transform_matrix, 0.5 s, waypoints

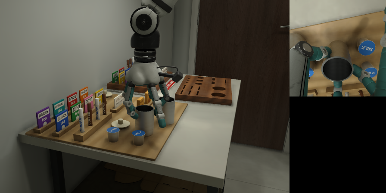R 581 137 876, 0 0 -100, 90 44 0, 50, tips 0 -32 146, 107 -35 134, 19 27 146, -19 27 146, -107 -35 134. Base. Camera 329 819 1174, 33 -89 -33, -94 -35 1
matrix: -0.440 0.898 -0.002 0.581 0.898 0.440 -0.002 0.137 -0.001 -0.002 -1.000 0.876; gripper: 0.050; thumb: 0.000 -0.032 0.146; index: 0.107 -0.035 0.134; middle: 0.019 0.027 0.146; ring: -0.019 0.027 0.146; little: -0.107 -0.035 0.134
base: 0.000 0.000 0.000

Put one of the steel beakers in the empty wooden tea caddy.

matrix: -0.437 0.900 -0.002 0.578 0.900 0.437 -0.002 0.130 -0.001 -0.002 -1.000 0.930; gripper: 0.035; thumb: 0.000 -0.021 0.141; index: 0.099 -0.032 0.140; middle: 0.013 0.018 0.142; ring: -0.014 0.019 0.142; little: -0.099 -0.032 0.140
